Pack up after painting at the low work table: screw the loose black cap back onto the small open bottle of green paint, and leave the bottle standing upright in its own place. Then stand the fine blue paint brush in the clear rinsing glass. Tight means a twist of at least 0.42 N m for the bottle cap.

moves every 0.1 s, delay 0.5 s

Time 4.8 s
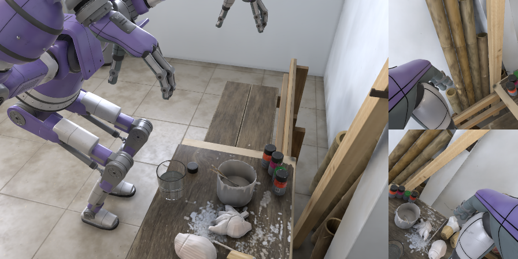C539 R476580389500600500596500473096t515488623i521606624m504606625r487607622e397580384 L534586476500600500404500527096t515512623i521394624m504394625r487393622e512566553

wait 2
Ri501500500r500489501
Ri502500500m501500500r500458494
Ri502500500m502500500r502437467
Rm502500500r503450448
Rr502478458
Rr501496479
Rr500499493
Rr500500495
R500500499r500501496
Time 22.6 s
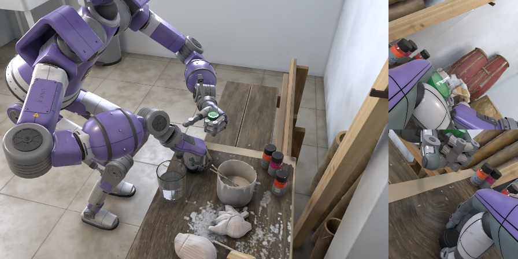C539 R500675427500600500599500516029t515524625i524569626m506569626r490540566e413617383 L509651440449500414414500551030t515512623i520467574m505468574r491472569e499648566

R500477500500492500500i499491498m500491498r500500497
R500466500500488500500m500491497
R500458500500484500500r500500497
R501451501500480500500
R502449502500477501500r500501497
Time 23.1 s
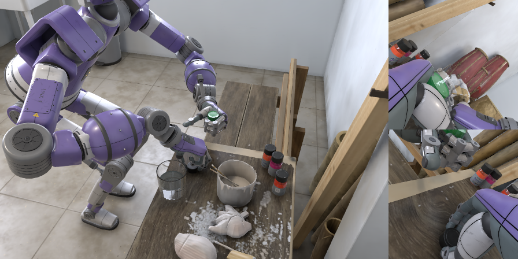C539 R500674427500600500599500516026t515526624i524567625m506567625r490540564e413617383 L509651440449500414414500551030t515512623i520467574m505468574r491472569e499648566

R504450506500471501500
R506453510501466500500e531500502
R507460513501463500500t502517496r500501498e540502505
R508466514500463500500
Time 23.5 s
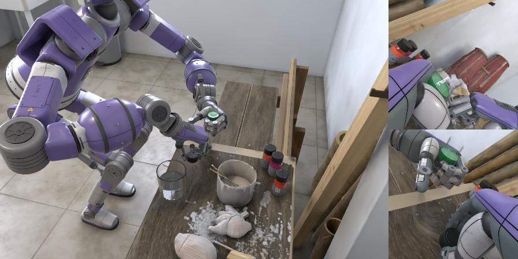C539 R500661427500600500595500533025t515526624i524567625m506567625r490540561e413612382 L509651440449500414414500551030t515512623i520467574m505468574r491472569e499648566

R510472518500464500500
R513478523500466500500
R517487528500469500500
R518495530499473500500
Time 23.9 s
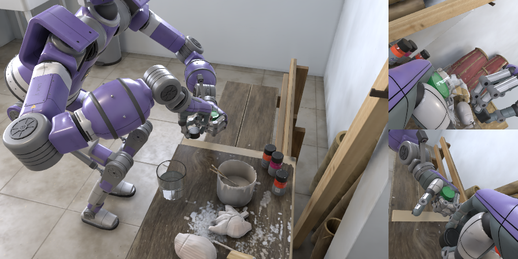C539 R502640430500600500574500568025t515526624i524567625m506567625r490541558e421610382 L509651440449500414414500551030t515512623i520467574m505468574r491472569e498648566

R517500529499478500500
R516502526500482500500
R514502522500485500500
R510501517500489500500e521495516
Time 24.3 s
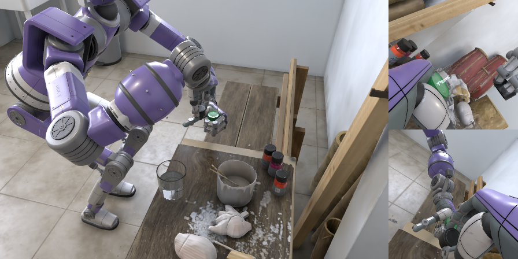C539 R506627437500600501529499596026t515526624i524567625m506567625r490542556e442611387 L509651440449500414414500551030t515512623i520467574m505468574r491472569e498648566

R505501510500494500500
hold
hold
hold
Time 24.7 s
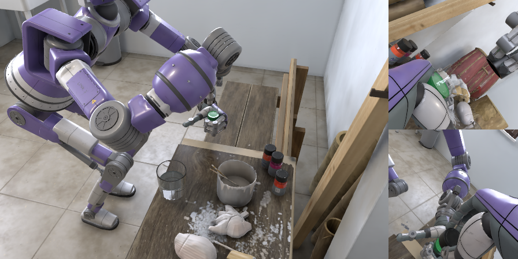C539 R514626449500600500495500600026t515526624i524567625m506567625r490542556e460612397 L509651440449500414414500551030t515512623i520467574m505468574r491472569e498648566

R500502500498494499500
R500504500497487498500
R500504501497484497500e508493506
R499504501497483497500e506488503
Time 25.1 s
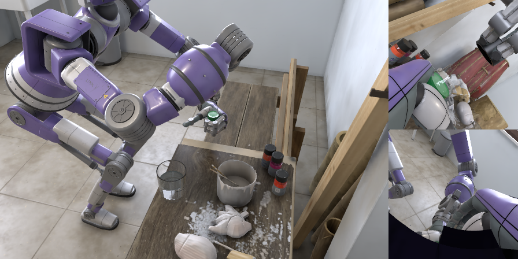C539 R516627454500600500484500599026t515526624i524567625m506567625r490542556e466611401 L509651440449500414414500551030t515512623i520467574m505468574r491472569e498648566

R498504501496483498500e505486503
R499505501496483498500e505487504
R499505501497483497500e505487503
R499505501497483497500e504487503
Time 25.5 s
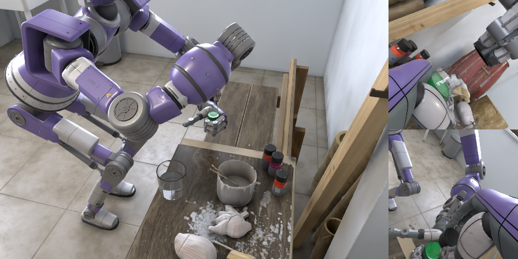C539 R517628454502600498472503596026t515526624i524567625m506567625r490542556e467611403 L509651440449500414414500551030t515512623i520467574m505468574r491472569e498648566

R499505500497483498500e505486504
R499504500496483498500e504487504
R498505501496483497500e504488504
R499505501497483497500e504487504
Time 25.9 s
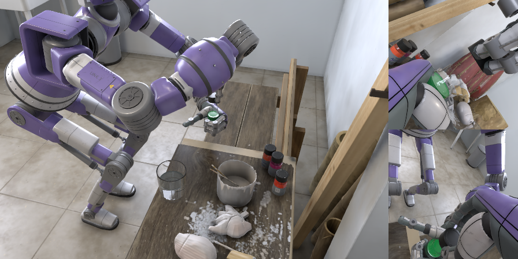C539 R516630454507600494449509586026t515526624i524567625m506567625r490542556e470605404 L509651440449500414414500551030t515512623i520467574m505468574r491472569e498648566

R499505501497483498500e503486504
R499505500497484498500e503487504
R499503501497486498500e501487503
R499503501498489498500e502488503
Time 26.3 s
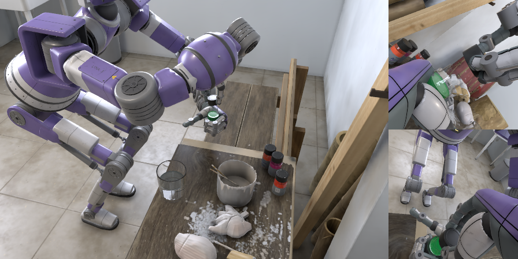C539 R516632454512599491430515570026t515526624i524567625m506567625r490542556e471600406 L509651440449500414414500551030t515512623i520467574m505468574r491472569e498648566

R499504500499494499500
R499506499
R500506499
R501505500500500500500
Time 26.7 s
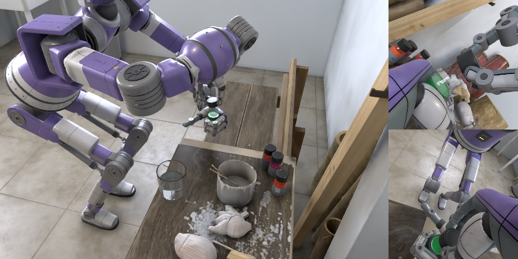C539 R516634454518598490416520550026t515526624i524567625m506567625r490542556e473594407 L509651440449500414414500551030t515512623i520467574m505468574r491472569e498648566

R504503499
R506502498501500502500
R505502497503500508500e506497508
R505503498506500512500e508495511
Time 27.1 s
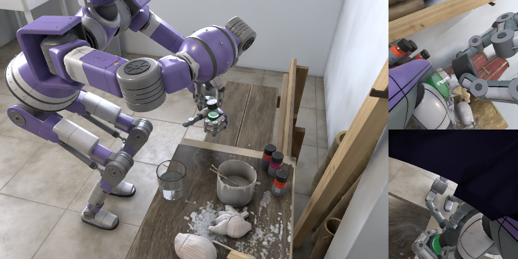C539 R515636454520598490412522543026t515526624i524567625m506567625r490542556e473592408 L509651440449500414414500551030t515512623i520467574m505468574r491472569e498649566

R504505499506500512500e509496512
R502506499505500511500e507498510
R501504499e504499506
R501502500501500502500t501516496i498490497m500492498r500501500e502499503
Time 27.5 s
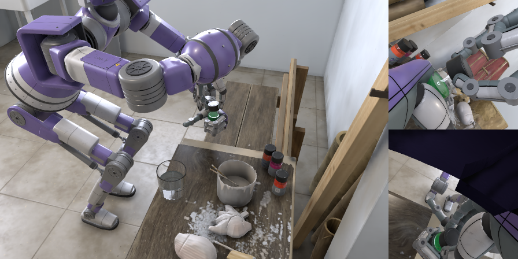C539 R517637454517598492412519543025t516527624i524567626m506567625r490542556e474593408 L509651440449500414414500551030t515512623i520467574m505468574r491472568e499648566

R500501500
hold
R500501500500504499500
R500501500500522499500
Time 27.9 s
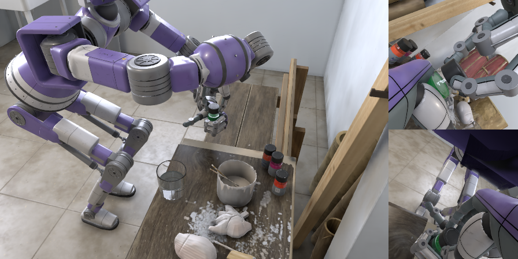C539 R517639454500600500410500544025t516527624i525568626m506567625r490542556e477592413 L509651440448500414414500552030t515512623i520467574m505468574r490472568e499648566

R500501499500541500500e479502473
R500501498500551500500
R500501499500553500500e464499464
R499501500501554500500
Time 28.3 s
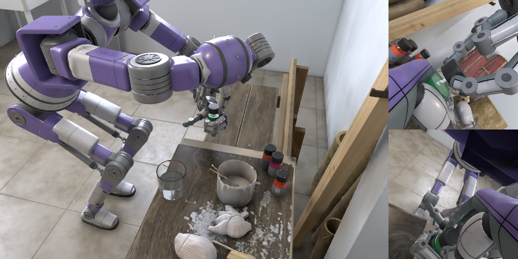C539 R517639454500600500410500544025t516527624i524568625m506567625r490543556e477591413 L509651440449500414414500551030t515512623i520467574m505468574r490472568e499648566

R499501499501553500500e461495470
R500501499500553499500
R500501500500553499500
R499501500501549499500e469486485
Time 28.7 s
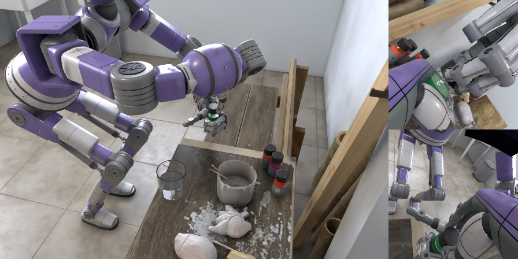C539 R517639454500600499449501586025t516527624i524567625m506567625r490543556e470592404 L509651440448499414414500552030t515512623i520467574m505468574r490472568e499647566

R499501500501545499500
R499501501501542500500
R499501502501540500500e495498497
R500501501501541500500e502510499 Le497504499
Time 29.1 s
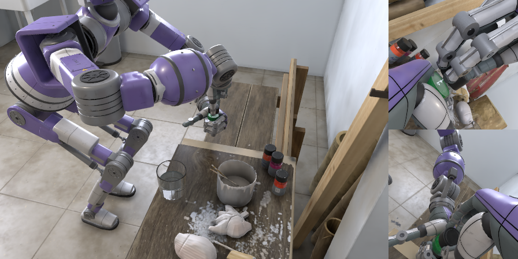C539 R517639453500600499525501597025t516527624i524567625m506567625r490543556e454589392 L509651440448499414414500552030t515512623i520467574m505468574r490472568e499647566

R500501500500546500500e512513504
R500501501500551500500 Le500499500
R500501501500553499500e532493518
R501501501500553500500
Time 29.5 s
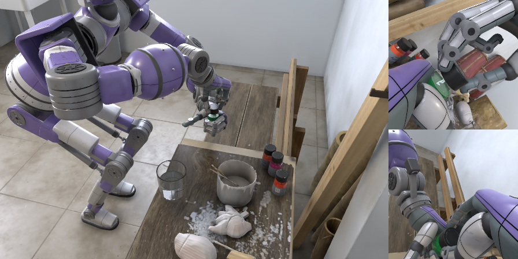C539 R516640454500600500578501563025t515526624i524567625m506567625r490543556e444583388 L509651440448499414414500552030t515512623i520467574m505468574r490472568e499648566

R501500501500553500500e543490533
R500501501499552500500t504517495e542487538
R500501501499554501500
R501501501499552501500e534488540
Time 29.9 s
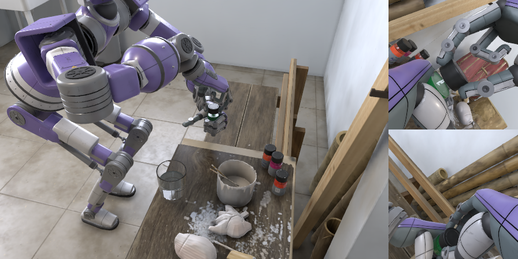C539 R516640454500600500600500499025t515526624i524567625m506567625r490543556e448586389 L509651440449499414414500551030t515512623i520467574m505468573r490472568e499647566

R500501501499534501500e519486528
R500500501499514500500
hold
hold
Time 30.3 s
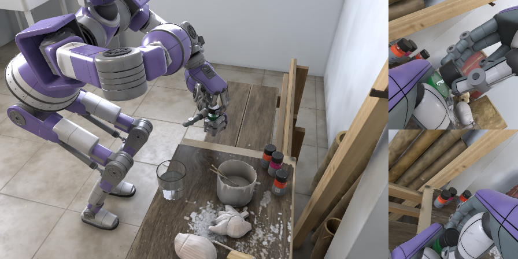C539 R517640454501600501571500430025t514526624i524566625m506567625r490543556e465582401 L509651440449499414414500551030t515512623i520467574m505468573r490472568e499648566

Lt499491501
Lt500481502
Lt502473503
Lt503466503
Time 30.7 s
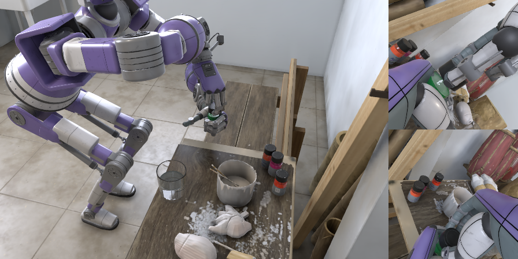C539 R517640454501600500538500407025t515526624i524566625m506567625r490543556e473577412 L509651440449499414414500551030t515512623i520467574m505468573r490472568e499647566

Lt502465499
Lt497465495
Lt498465491
Lt500466490
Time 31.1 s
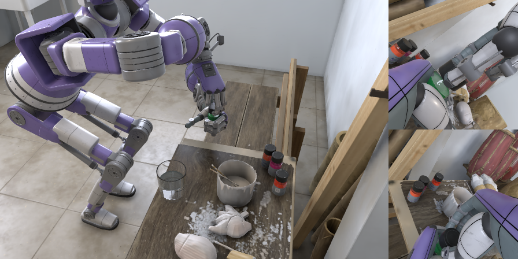C539 R517640454501600500538499407025t515526624i524566625m506567625r490543556e473577412 L509651440448499414414500552017t515499625i520467574m505468573r490472568e499647566

Lt501468488
Lt502469487
hold
hold
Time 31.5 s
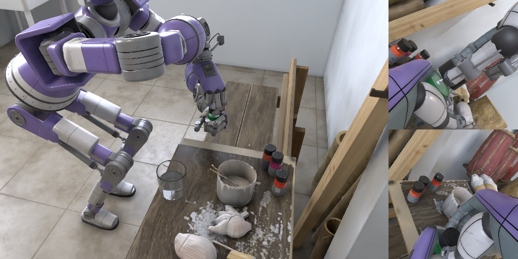C539 R517640454501600500538499407025t515527624i524567625m506567626r490543556e473577412 L509651440449499414414500551000t516471626i520466574m505467573r490472568e499647566

Rt503512497i498492498m500494497
Rt501504499i499497499m500498499
Rt500499500i500501500m500501500
Rt500498500
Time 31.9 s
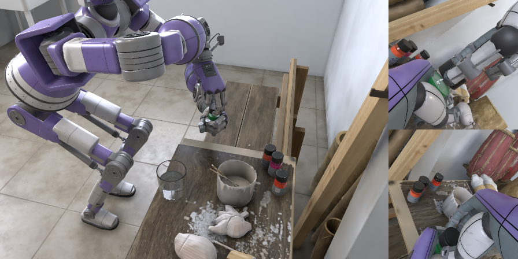C539 R517640454501600500538499407025t515527624i524567625m506567626r490543556e473577412 L509651440449499414414500551000t514456622i520465574m505466574r490471568e499648566

Rt500498500i500501500m500501500
Rt500497500i500501500m500501500
Rt500494500i500505500m500505500r500499501
Rm500505499r500499505
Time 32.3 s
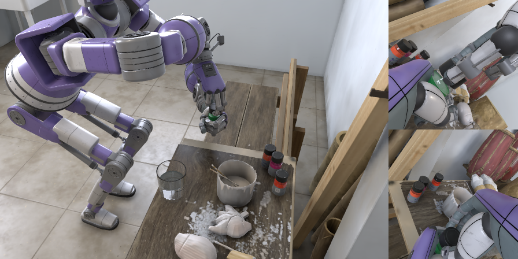C539 R517640454501600500538499407027t515527624i524569625m506569625r490543556e473577412 L509651440449499414414500551000t512453620i521464575m505466574r490471568e499648566

Ri499504499r500497506
Ri499501500m500501500r500498507
R500500500500496500500i499499500m500499500r500499505
R500500498500476500500i500499500
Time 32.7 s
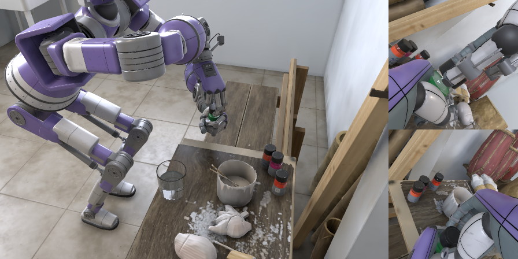C539 R517640454501600500538500407032t515524624i525571626m506571626r490543556e474577412 L509651440449500414414500551000t512452620i521464575m505466574r490471568e498648566

R501500496500454500500r500500502e471501467
R500500497500442500500e460502460
R500500499500440500500
R500499500500442500500
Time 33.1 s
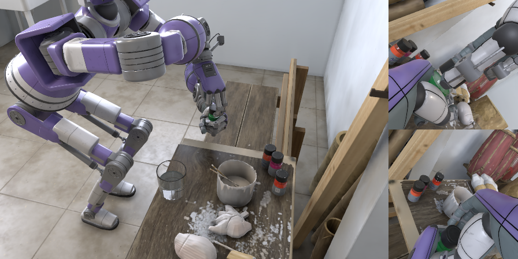C539 R517640454500600500538500408041t515520624i524576625m506576625r490540563e474578412 L509651440449500414414500551000t512452620i521464575m505466574r491471568e499648566

R501500500500442500500e458514470
R501499500501447500500
R501499500501453500500
R501499500501457499500e489506493
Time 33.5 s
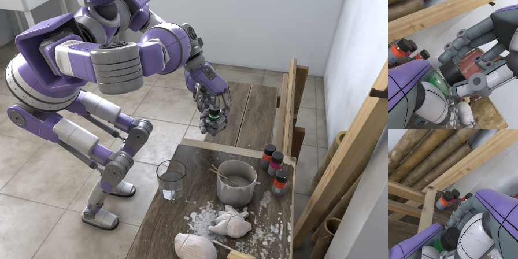C539 R517640453500600500587500451040t515519624i524574625m506575625r490540566e463578401 L509651440449500414414500551000t513452620i521464575m505466574r491471568e499648566

R501500500501457499500
R501500500500457500500
R501500500500455500500
R500500501500451500500
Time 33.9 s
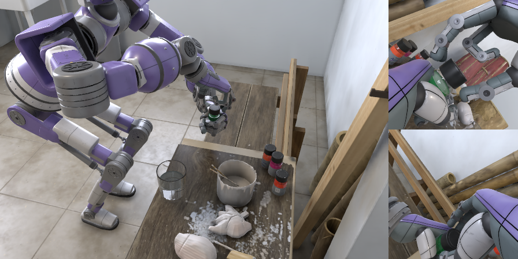C539 R517640454499600499596501528040t515519624i524574625m506575625r490540566e447583389 L509651440449500414414500551000t513452620i521464575m505466574r491471568e499648566

R500500501500448500500
R500500501500444500500
R499501501500442500500e541507529
R499501501500440500500
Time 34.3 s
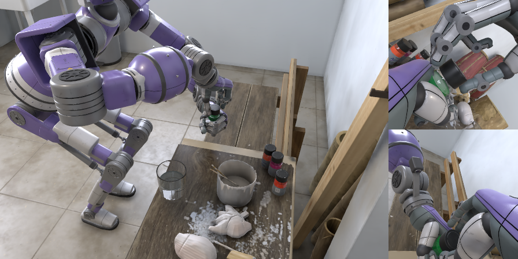C539 R517640454500600500568501574040t515519624i524574625m506575625r490540566e445587388 L509651440449500414414500551000t513452620i521464575m505466574r491471568e499648566

R499500501499443500500e539499537
R499500501499463500500
R500499500499486500500
hold
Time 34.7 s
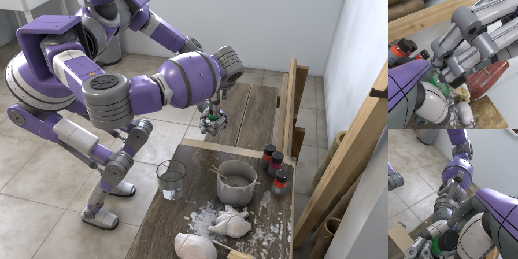C539 R517640454500600500489500599040t515519624i524574625m506575625r490540566e457593394 L509651440449500414414500551000t513452620i521464575m505466574r491471568e498648566

hold
R501501499t500502500i500498500m500498500
R502501497t500504500i500496500m500495500
Ri500496500
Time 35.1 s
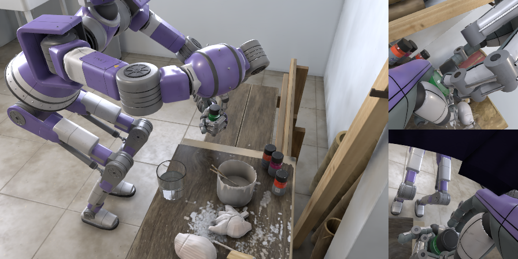C539 R517640454500600501431499572040t515519624i524574625m506575625r490540566e472594406 L509651440449500414414500551000t513452620i521464575m505466574r491471568e498648566

Rt500504500i500496500m500495500
Rt500503500i500496500m500495500
R500500500500504500500t500503500i500496500m500495500
R501500500499524500500t500499500i500501500m500495500
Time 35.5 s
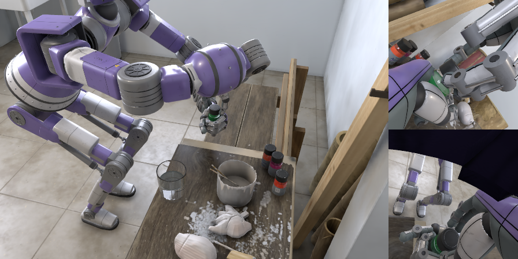C539 R517640454500600501430500572040t515519624i524574625m506574625r490540566e472594407 L509651440449500414414500551000t513452620i521464575m505466574r491471568e499648566

R501500499499546500500t500505499i499497499m500498499e470498470
R500500498500558500500t502520495i499490498m500492497r500500498 Lt504480491
R500499498501561499500t504533488i498483495m500486493r500500497e455493465 Lt505480491
R500499499501559499500t505536486i498481494m499484493
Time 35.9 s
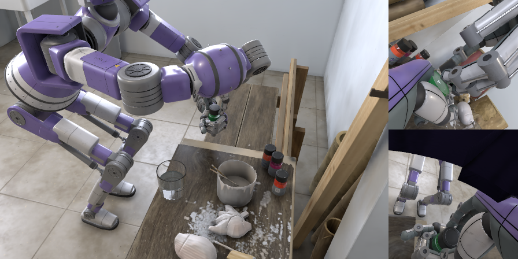C539 R518640453500600500431500572029t515524624i524569625m506567625r490540566e473594407 L509651440449500414414500551000t513452620i521464575m505466574r491471568e499648566

R500499500501558499500t506535485i497480493m499483492r500500497e462484479
R500499500501551499500t506535486r500500497 Lt504481491
R499498501501545499500m500484493e479480492
R499498501501542499500r500500497e489486496
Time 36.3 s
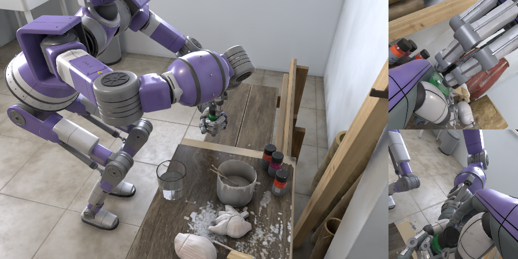C539 R518640453500600499490501599025t514526624i524568625m506565625r490540565e462594397 L509651440449500414414500551000t513451619i521464575m505466574r491471568e499648566

R499498501501543499500e497503498 Le499502500
R500499501501544500500t508535485r500501497e507519500
R501498500501539499500e512520503
R501498501500521499500
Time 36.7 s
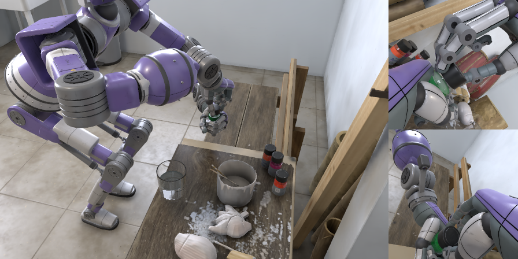C539 R518640452500600499564501577023t513527624i524567625m506564625r490540561e447588388 L509651440449500414414500551000t514450619i521464575m505466574r491471568e499648566

R501498501500507499500t509535486m499483492r500501499
hold
hold
R501498501500509499500t508535485i497480493r500501499
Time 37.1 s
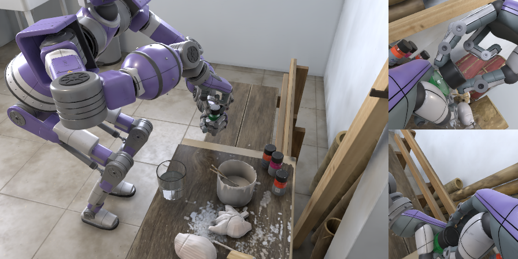C539 R518640452499600500597501526023t513527624i524567625m506564625r490541558e445588388 L509651440449500414414501551000t514450618i521464575m505466574r491471568e498649567

R501499501500519499500
R501499502500524499500
R501499502500523500500
R501498501500514500500t512536485
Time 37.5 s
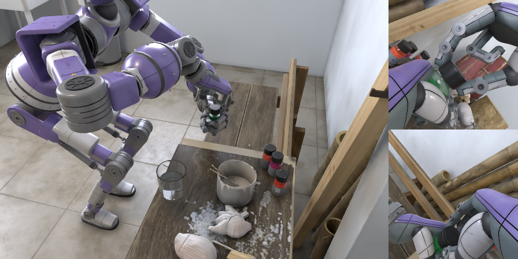C539 R518640452500600500599500514023t514527624i524567625m506564625r490542557e447591388 L509651441449500414414501551000t514450618i521464575m505466574r491471568e499648567

R501498501499506499500
hold
Rt516536485m499482491
R502499501500502500500
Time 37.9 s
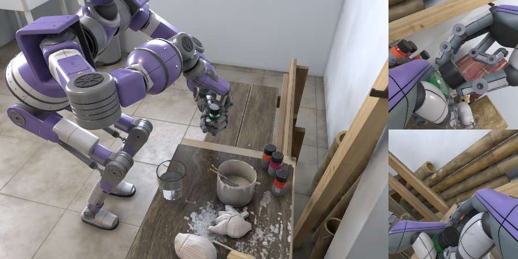C539 R518640453500600500599500488023t511527623i525566625m506564625r490543556e451590390 L509651441449500414414501551000t514450618i521464575m505466574r491471568e499647567

R502499501500510500500
R502499501500519499500
R502499501500524499500t517536484m500483492e520495515
R502499501500524499500
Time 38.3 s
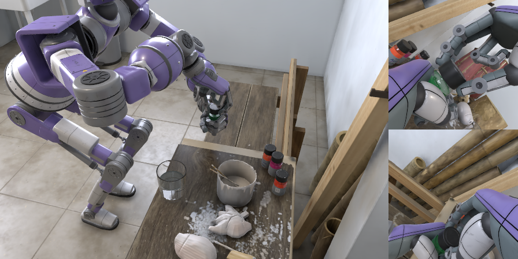C539 R517640453500600500598500480023t510527623i525566625m506564625r490543556e454590392 L509650441448500414414501552000t514450618i521464575m505466574r491471568e500647567

R502498501499515500500
Rt520536484i495481493
hold
R501499500500502499500
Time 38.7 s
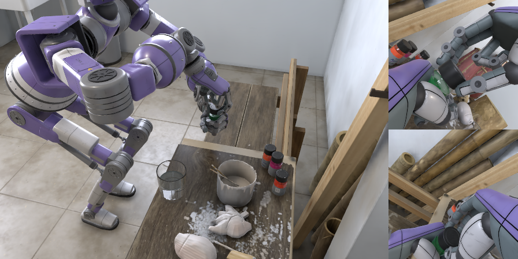C539 R518640453500600500593500463023t510527623i525566625m505564625r490543556e457590394 L509650441448500414414500552000t514450618i521464575m505466574r491471568e500646567

hold
hold
R502499500500508500500
R502499500500516500500
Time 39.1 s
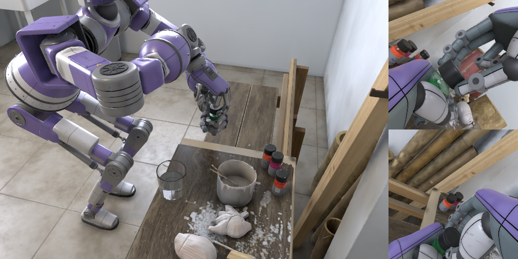C539 R518640453499600500586501448022t508527623i525565625m506564625r490543556e462589398 L509650441448500415415500552000t514450618i521464575m505467574r491471568e501646567

R502499500499519499500e515496514
R501499500499518499500t522537483m500483491e513493513
R501498500500513500500
hold
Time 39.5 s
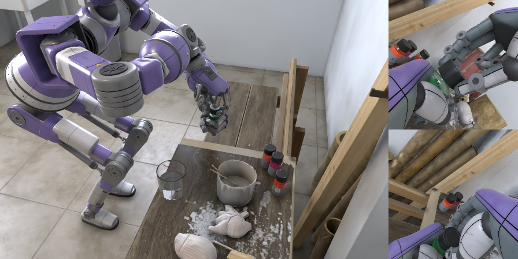C539 R518640453500600500585500447022t509527623i524566625m505564625r490543556e462589398 L509650441448500415415500552000t514450618i521464575m505467574r491471568e501646567

hold
R501499500499509500500m498481491e506490508
R501499500499514500500e509485513
R501499500499511500500
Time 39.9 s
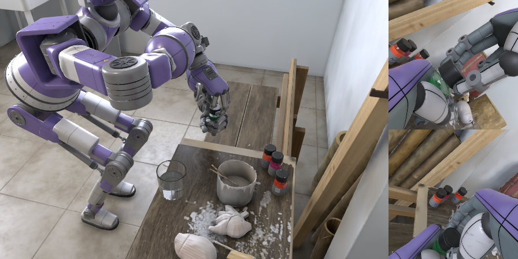C539 R518640453500600500571500429022t507528623i523565625m507564625r490543556e467587402 L509650441448500415415500552000t514450618i521464575m505467574r491471568e501645567

R501499500500506500500
hold
hold
R501499500499479500500t524532487i497484494m498483492
